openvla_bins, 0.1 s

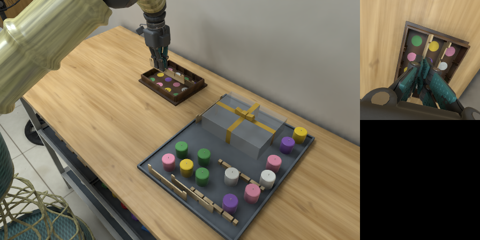R -73 -210 1072, 6 75 66, 72 -49 49, 2. Base. Camera 675, -3 -72 -69

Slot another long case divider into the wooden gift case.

128 129 128 128 128 128 0 128 128 128
